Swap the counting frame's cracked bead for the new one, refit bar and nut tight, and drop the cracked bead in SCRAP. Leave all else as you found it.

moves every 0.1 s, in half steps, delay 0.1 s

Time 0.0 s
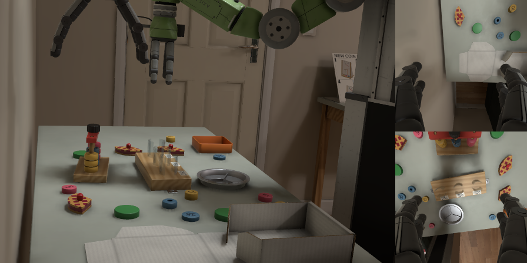C512 R478537595498600498486502599126t518426647i518574647m482574647r482426647e551502583 L461515485496600502596503526126t518574647i518426647m482426647r482574647e538474492

R502498499 L504498500
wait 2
R504498500
R504498498t500504500i500496500m500496500r500504500 L506500493498500501500t500496500i500504500m500504500r500496500
R504498494498498501500t500509500i500491500m500491500r500509500 L508508479495504502500t500490500i500510500m500510500r500490500
R501498487497494499500t500512500i500488500m500488500r500511500 L510520458488508503500t500488500i500512500m500512500r500488500
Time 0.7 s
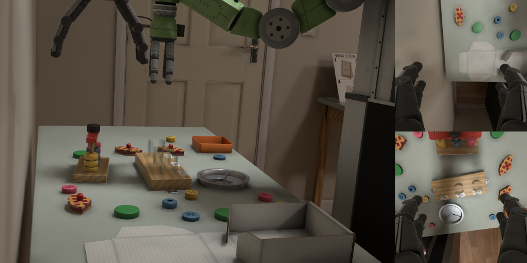C512 R478537595498600498486502599123t518430647i518569647m482569647r482431647e551501583 L461516483496600501597504526123t518570647i518430647m482430647r482570647e538475492

R498500475496488500500t500510500i500489500m500489500r500511500 L515538430479514503500t500490500i500511500m500511500r500489500
R496500462491482500500t500507500i500489500m500489500r500511500e491506500 L521550403470520500500t500493500i500511500m500511500r500489500
R495502450489478500500t500506500i500489500m500489500r500511500e490504498 L525556384465526500500t500494500i500511500m500511500r500489500
R492502442487474499500t500505500i500489500m500489500r500511500e490494498 L526556375461528500500t500495500i500511500m500511500r500489500
R491502434485468500500t500506500i500489500m500489500r500511500e489486496 L531552371457530497500t500494500i500511500m500511500r500489500
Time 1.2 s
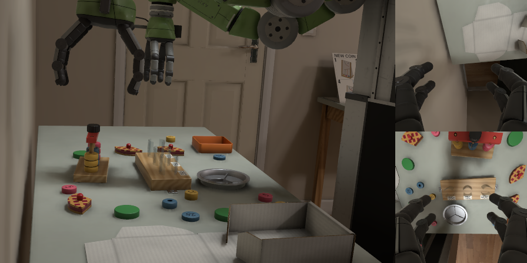C512 R477537584499599490470509595092t518444647i518552647m482552647r482448647e550501583 L465529458493597477599509505092t518556647i518448647m482448647r482552647e544486487

R491502430483466501500t500507500i500489500m500489500r500511500 L534550369453534492500t500493500i500511500m500511500r500489500
R490502428482466504500t500508500i500489500m500489500r500511500 L539542369451536489500t500492500i500511500m500511500r500489500
R491504425480466504500t500508500i500489500m500489500r500511500 L542536368448540486500t500492500i500512500m500512500r500488500
R491504425480466504500t500509500i500490500m500490500r500511500 L543526370447542484500t500491500i500512500m500512500r500488500
R489502426481466506500t500509500i500495500m500495500r500505500 L544518376445542478500t500491500i500512500m500512500r500488500
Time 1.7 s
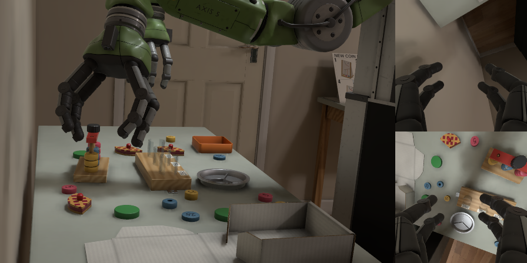C512 R474539567503597476445521581068t518454647i518538647m482538647r482462647e547500582 L474538426490583445597495475067t518546647i518463647m482463647r482537647e552497483

R489502426482466508500t500509500i500496500m500496500r500504500 L542510387445542474500t500491500i500505500m500505500r500495500
R492502427480466509500i500498499m500498499r500502499 L541502399446544471500t500489500i500505500m500505500r500495500
R496502427480468509500t500509498i500484496m500484496r500516496 L538494411445544470500i500502500m500502500r500498500
R501502428480468509500t500503500i500499500m500499500r500501500 L535488426446542467500t500491498i500516496m500516496r500484496
R505504428479468511500t500506499i500493499m500493499r500507499 L530484439448540466500t500497500i500501500m500501500r500499500
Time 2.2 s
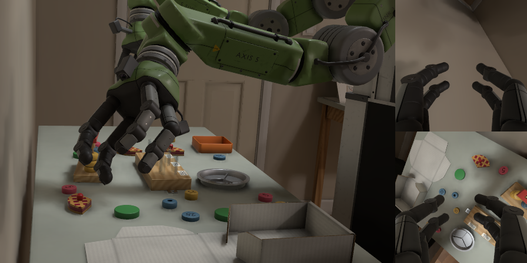C512 R472539547506592462423528557044t518467646i518527645m482527645r482473645e542503580 L483539399480554418576455452044t518532647i518472647m482472647r482528647e566509481

R508504429479468511500t500501501i500507502m500507502r500493502 L524484450450538465500t500497500r500502500
R513504431480470513500 L519482463450538465500
R516504432480470513500i500505501m500505501r500495501 L516482476452536464500
R518504431479470516500 L513482485453534464500i500499500m500499500r500501500
R518502431479472516500 L508480492453534462500
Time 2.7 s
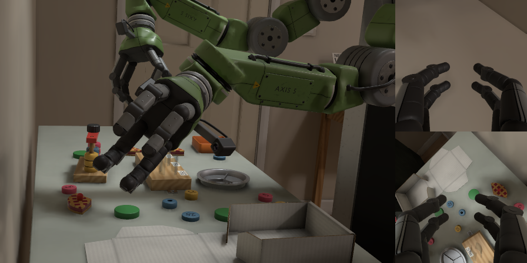C512 R475541526509584447407526524047t518468647i518532647m482532647r482469647e541508577 L488533388462523410535414463039t518528647i518473647m482473647r482528646e580518481

R520504430479472516500 L504484500453534462500
R520504430477472517500 L501484508453534462500
R520504430478472519500 L499488518453534462500
R519504433478474519500 L496490526451534463500
R516504438479478518500 L494496531451534463500
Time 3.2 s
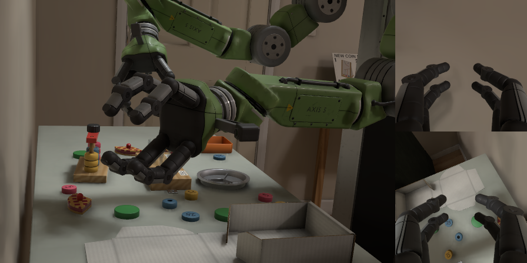C512 R480542508512575435401513496047t518468647i518532647m482532647r482468647e542513575 L487530391440504420495400499039t518528647i518473647m482473647r482528646e589523483

R515504445480480515500 L493498538450534461500
R513502455484484514500 L493500543450534461500
R511500465490488511500 L493506549451536463500
R507500477492492508500 L493510553451536463500
R505498487493496505500 L493514558453536462500
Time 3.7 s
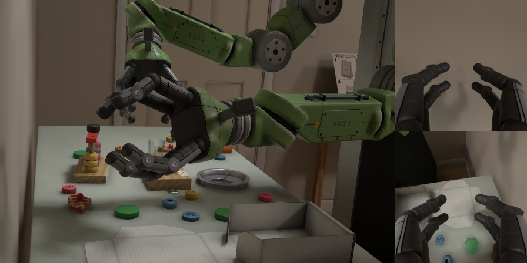C512 R482542497514568428402502483047t518468647i518532647m482532647r482468647e543515574 L484531401421498439470414542039t518528647i518473647m482473647r482528646e595525485

L494518562453536462500
L497522563452536464500
R501500502500500500500 L499526566450538465500
L500526565450540465500
L502522565451542467500
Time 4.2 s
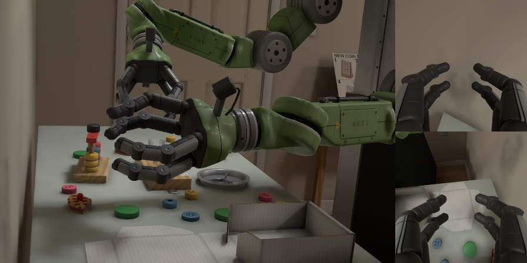C512 R482542496514567427402500481047t518468647i518532647m482532647r482468647e543515574 L482538418406507466467453582039t518528647i518473647m482473647r482528646e600526488

R503498501 L504512564452542471500
L501490556451542473500
L500468546452544475500
L513456536457546471500
L534456527463546466500
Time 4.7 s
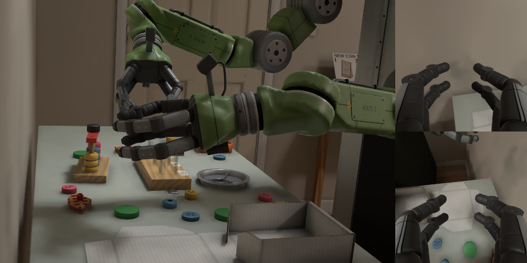C512 R483542496514567427402500481047t518468647i518532647m482532647r482468647e543515574 L482538433403524496496500600039t518528647i518473647m482473647r482528646e601526487

L558468523473548457500
L574478520480550450500
L583486520485554450500
L582488518491558454500
L578490518496558460500
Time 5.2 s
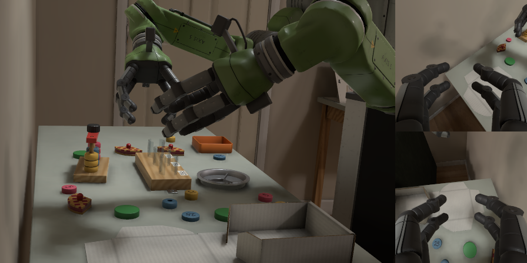C512 R483542496514567427402500481047t518468647i518532647m482532647r482468647e543515574 L499534440425561526542513590039t518528647i518473647m482473647r482528646e596522479

L567490514501552467500
L549492511503540477500
L530492509502526486500
L514494507501514493500
hold
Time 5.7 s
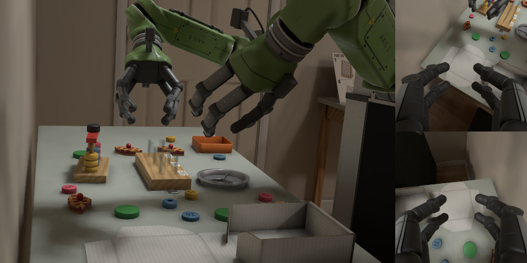C512 R483542496514567427402500481047t518468647i518532647m482532647r482468647e543515574 L513533443453574547571501570039t518528647i518473647m482473647r482528646e590514469

hold
hold
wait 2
L502496504
R503498503
L502496504
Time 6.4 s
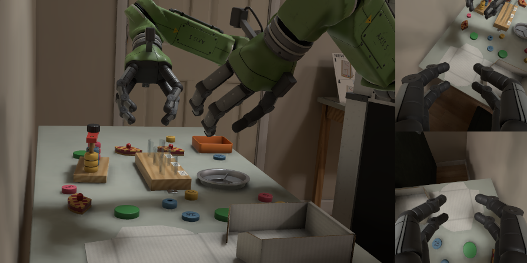C512 R483542496514567427402500481047t518468647i518532647m482532647r482468647e543515574 L513532444454574548572500569039t518528647i518473647m482473647r482528646e589513469

hold
hold
hold
B499497499
B498490495
L502498504 B496480491
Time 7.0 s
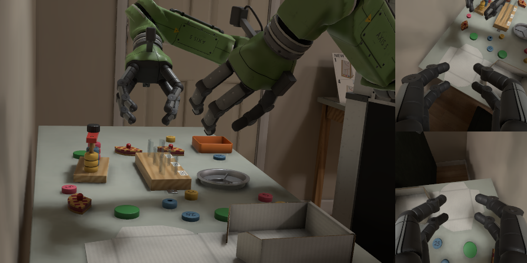C512 R483542496513567427402500482047t518468647i518532647m482532647r482468647e543515576 L513532444454574548572500569039t518528647i518473647m482473647r482528646e588513470

B494470486
B491461482
B490453478
B488447476
B487441473
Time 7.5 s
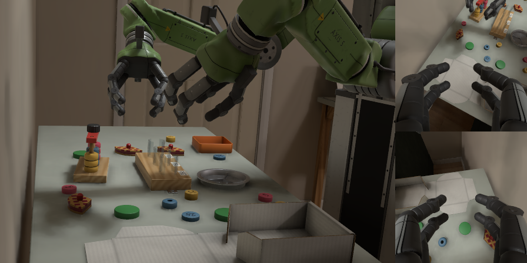C512 R473542518510567426401500487047t518468647i518532647m482532647r482468647e538515593 L501532464456574551576500565039t518528647i518473647m482473647r482528646e578514485

B485438471
B485435470
B485434469
B485434469
B485436470
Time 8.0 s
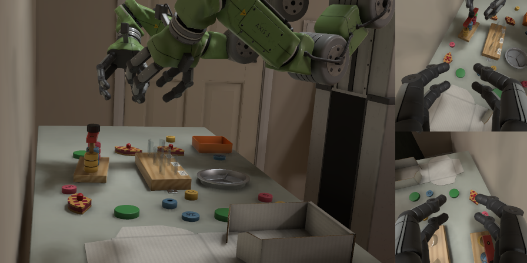C512 R457542567501567426400500498047t518468647i518532647m482532647r482468647e529515638 L478532511462574555583500556039t518528647i518473647m482473647r482528646e556513526

B486439472
B488444474
B489449476
B490456479
B492465484
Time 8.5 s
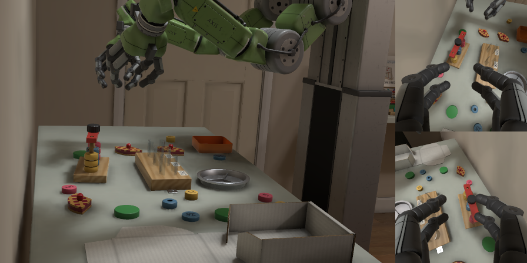C512 R448542610494567426400500508047t518468647i518532647m482532647r482468647e526515672 L464532552468575558588500548039t518528647i518473647m482473647r482528646e543513558

B495474488
B497484492
B498493496
hold
hold
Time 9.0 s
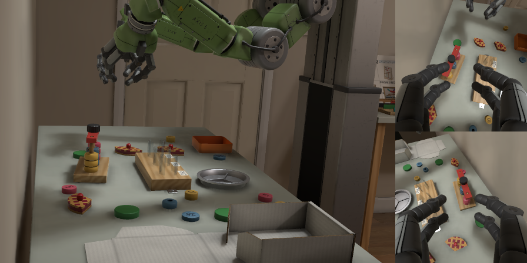C512 R446542624492567426401500511047t518468647i518532647m482532647r482468647e526515681 L460532566470575559589500545039t518528647i518473647m482473647r482528646e540513566

hold
hold
hold
hold
R501508502e497510499 L501508502e497508499
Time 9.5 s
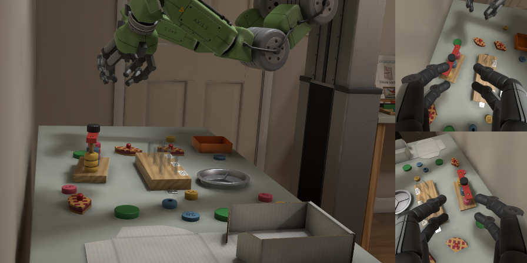C512 R446542623492567426401500511047t518468647i518532647m482532647r482468647e526515681 L460532565470574560589500545039t518528647i518473647m482473647r482528646e540513566

R502524499e497526499 L502524499e497526499
R504542498e498542501 L504542498e500542500
R502552499e500548500 L502552499e500548500
R501556502e500548500 L503556501e500550500
R501552502e498548501 L501552502e500548500
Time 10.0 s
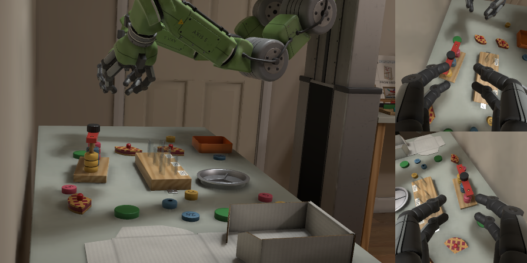C512 R446550623492567426401500511047t518468647i518532647m482532647r482468647e526522681 L460540565470574560589500545039t518528647i518473647m482473647r482528646e540521566

R503542501e497546499 L503542501e497544499
R503528501e496542500 L503530501e495540498
R503514501
hold
hold
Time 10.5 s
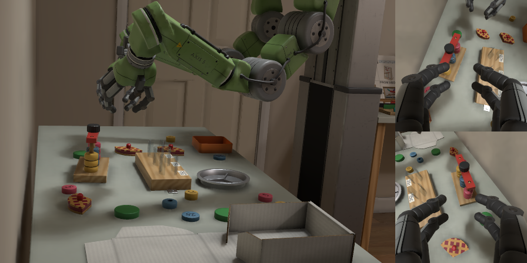C512 R446560623492567426401500511047t518468647i518532647m482532647r482468647e526533681 L460550565470574560589500545039t518528647i518473647m482473647r482528646e540531566

hold
hold
R492502492498498501500 L499500503494508507500
R481506482496494500500 L493502503487520515500
R465516470493488499500 L485504506476540526500
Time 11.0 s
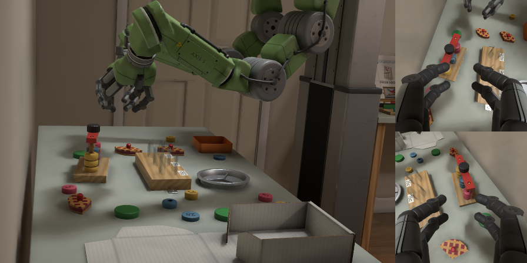C512 R444561622493566425400500509047t518468647i518532647m482532647r482468647e524533680 L459550565470575558592506539039t518528647i518473647m482473647r482528646e539531567

R454530461491484500500 L478506510469556533500
R454548461489482500500 L473506514463570540500
R465566470487480499500 L470504517460578544500
R480578485485480500500 L471502519458582545500
R494580496486484502500 L473502523459584542500
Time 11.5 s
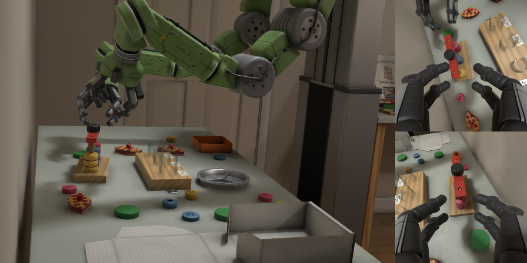C512 R435572613506559419400502494047t518468647i518532647m482532647r482468647e509531677 L453552568475583550590538481039t518528647i518473647m482473647r482528646e533530568

R501564502490488502500 L476502524460584539500
R503542503495494502500 L477504528463586536500
R502518504496498502500 L478504529464588533500
R503506501 L480506529465590531500
L482506530466592528500
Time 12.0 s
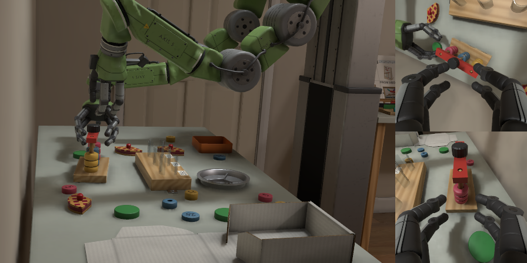C512 R435584613512552416401500486047t518468647i518532647m482532647r482468647e501530677 L446554574482591536526540412039t518528647i518473647m482473647r482528646e525527573

L483506531467594525500
L486508532468594523500
L490510533469594520500
L494512531473596518500
L495512528474596516500
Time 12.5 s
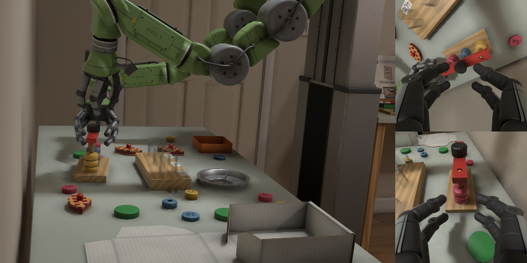C512 R435584613512553416401500486047t518468647i518532647m482532647r482468647e501530677 L442557582489597523443513419039t518528647i518473647m482473647r482528646e520524580

L495512528474598511500
L497514528475598509500
L499514522478598505500
L500514520480598504500
L501512517481594502500
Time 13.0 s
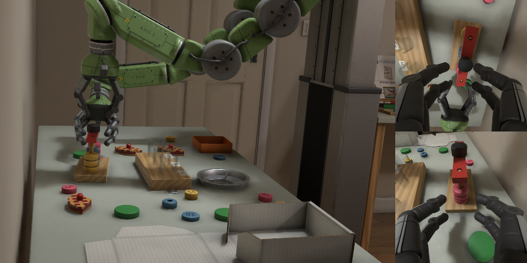C512 R435584613512553416401500486047t518468647i518532647m482532647r482468647e501530677 L440561588496600508400497491039t518528647i518473647m482473647r482528646e516522587

L502514514484584498500
L501508508488562499500
L502504505493542499500
L503500501497520499500
hold
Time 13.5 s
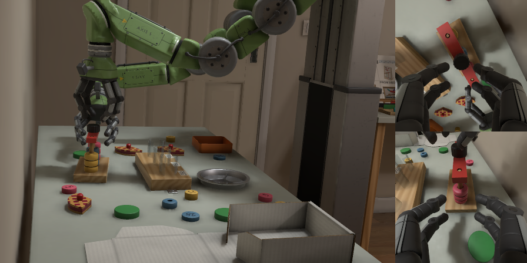C512 R435584613512553416401500486047t518468647i518532647m482532647r482468647e501530677 L440564590500600500408500539039t518528647i518473647m482473647r482528646e515521590

hold
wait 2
L504498498
R504498498 L505498496
hold
L504498498
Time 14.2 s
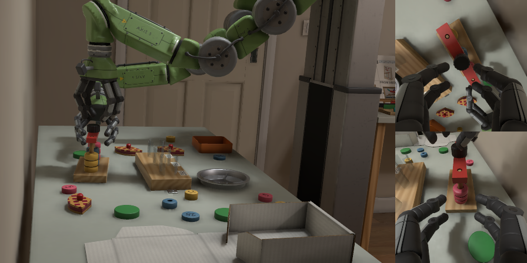C512 R435584613512553416401500486047t518468647i518532647m482532647r482468647e502530677 L440564590500600500408500539039t518528647i518473647m482473647r482528646e515521590

hold
hold
R503500492 L503500501
R505504481 L503504501
R507508466 L502510499
R507512457 L502514499
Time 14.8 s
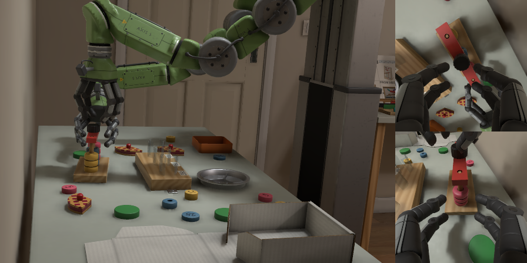C512 R435585609512553416401500486047t518468647i518532647m482532647r482468647e501530675 L440565590500600500408500539039t518528647i518473647m482473647r482528646e515521590

R507514457 L502518499
R507516466 L502518499
R505516481 L502514499
R506516493 L503510501t500497500i500503500m500503500r500498500
R502514499 Lt500492500i500505500m500505500r500492500
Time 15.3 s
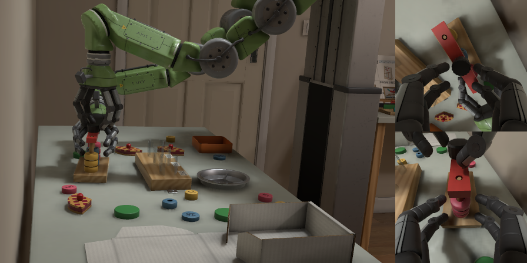C512 R436589602512553416401500486047t518468647i518532647m482532647r482468647e500530672 L440569590500600500408500539039t518528647i518473647m482473647r482528646e516522590

R503514501502500499500 L504502500t500495500i500505500m500505500r500490500
R504514500 Lt500495500i500505500m500505500r500495500
R504516500m500501500 Lt500499500i500505500m500505500r500496500
Lt500494498i500508498m500507498r500493498
Rm500502500r500502500 Lt500482493i500524490m500523490r500477490
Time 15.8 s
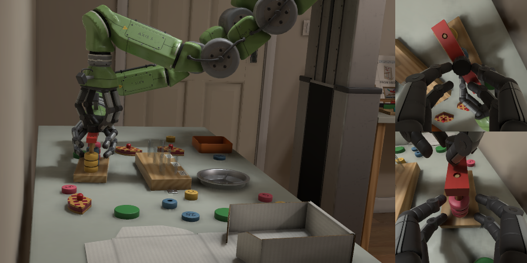C512 R436590602512553416401500486047t518468647i518532647m482530646r482466646e498529672 L441569590500600500408500539028t518523647i518479647m482481646r482518646e516522590

R507516501r500503500 Lt500471486i500537480m500535480r500464480
Lt500469485i500540477m500533480r500468480
Rm500503501r500504500 Li500538478m500523486r500477486
Rm500504501r500505500 L500496500500494500500t500470485i500539477m500524486r500477485
L500496500500488500500i500540476m500524485
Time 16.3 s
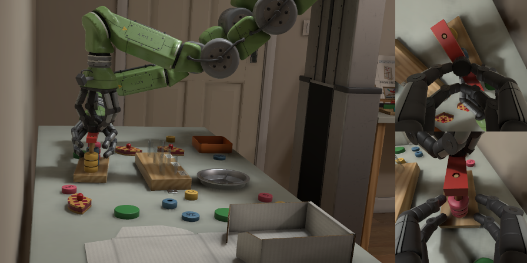C512 R435590602512553416401500486047t518468647i518532647m482530646r482466646e498529672 L440570590500600500408500538023t518520646i518481646m482494641r482504640e516522590

Rr500506501 L497496499498484501500r500476484
Rm500505502 L497496499498480501500
L496496500500472500500
Rr500506500 L496496500500466500500
Rr500507500 L494496501500458500500
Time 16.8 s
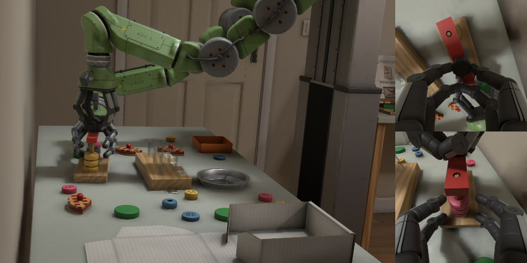C512 R435590602512553416401500486047t518468647i518532647m482531647r482466647e498529672 L440570590500600500402500518023t518520646i518481646m482494641r482504640e515521590

Rm500505501 L494496501500454500500
L493496499500452500500
Rr500508499 L495496498498456501500
L497496499498472501500
hold
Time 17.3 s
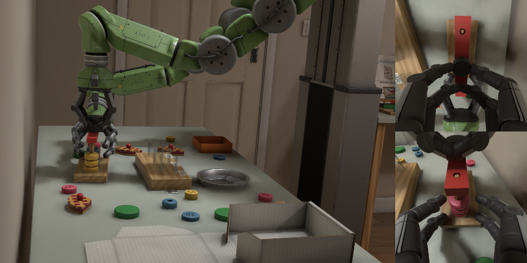C512 R436590602512553416401500486047t518468647i518532647m482532647r482467647e498529672 L438570590500600500402500482023t518520646i518481646m482494641r482504640e514520590

Rr500508499
Rr500508499
Rm500505500 L499496498500496500500t500472486i500538478m500522486r500478486
Rr500509499 L497496497500476500500t500475489i500534482m500519490r500482490
L494496496500450500500t500477490i500531484m500516492r500484492
L490496493500418500500t500478491i500529486m500514493r500486493
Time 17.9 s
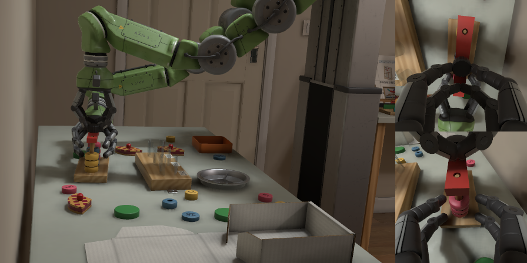C512 R436590602512553416401500486047t518468647i518532647m482532646r482467647e498529672 L437570590499600500404500471024t518520646i518481646m482494641r482504641e514520590

L486496489499392498500t500479491i500528487m500513493r500487493
L487496486499378498500t501480492i500527488m500512494r500488494
L490496482500376500500i500526488m500511494r500489494
L496496480500376500500t501481492
Rm500505501 L500496480500374500500i499525489m500510495r500490495
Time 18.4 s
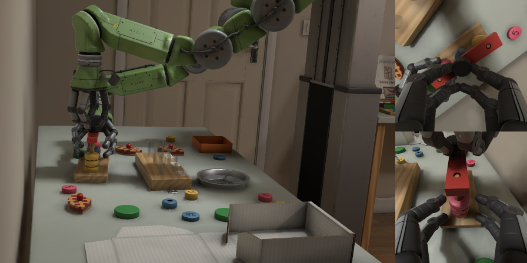C512 R436590602512553416401500486047t518468647i518532647m482532646r482468647e498529672 L434570587500600500471500404024t518521646i518480646m482494641r482505641e511517588

L505496481500376500500
L507496482500376500500t500482493
Rm500502502r500509499 L511498484502376499500
L513498485502376499500e508512492
L517498488502376499500m500510495e510516493
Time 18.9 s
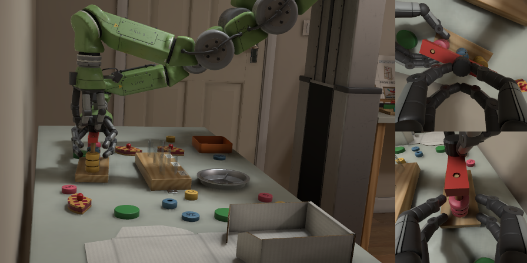C512 R436590602512553416401500486047t518468647i518532647m482535646r482468647e498529672 L435570583499600500564500423024t518521646i518480646m482494641r482505641e512517587

Rm500500501r500506499 L517498495499376498500e512516497
Re497500499 L519496498499376498500e511514500
Rr500504500 L519496503502376499500
Rm500499501 L518498505503376501500
Rm500499500r500503500 L515498509500376500500
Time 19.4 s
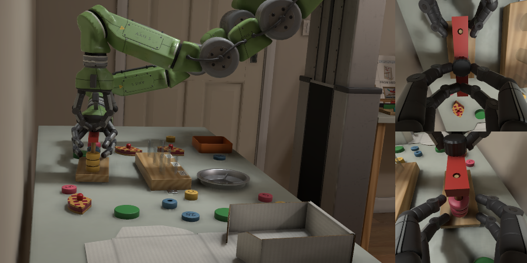C512 R435590602511553416401499487047t518468647i518532647m482534647r482471646e499530672 L440570581500600500598500522024t518521646i518480646m482493641r482505641e515522586

Rm500498500 L512498512500376500500
Rr500502500 L509498516500376500500
Rm500497500r500501500 L506498519500376500500
L504496518500380500500t500486495i500519492m500507496r500493496
Rm500496500r500501500 L500496515501400502500t500495499i500507498m500503499r500497499
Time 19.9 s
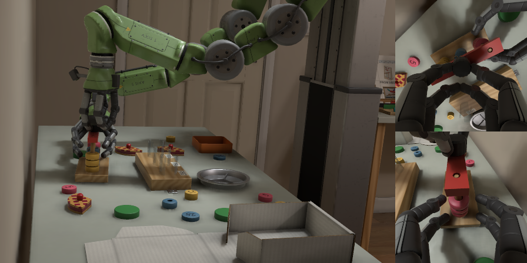C512 R435590602511553416401499487047t518468647i518532647m482534647r482471646e499530672 L443570585500600500515500599024t518521646i518480646m482493641r482505641e519523588

Rr500499500 L499498512501426502500t500501500i500499500m500499500r500501500
R510516502502498499500 L499498507500460500500t500501500m500499500r500501500
Rm500496500 L499498503500488500500t500502500i500499500m500498500r500502500
Rr500499501 L501498497500522500500t500502500i500499500m500498500r500502500
Rm500495500r500498501 L501500493500550500500t500506499i500496499m500492501r500508501
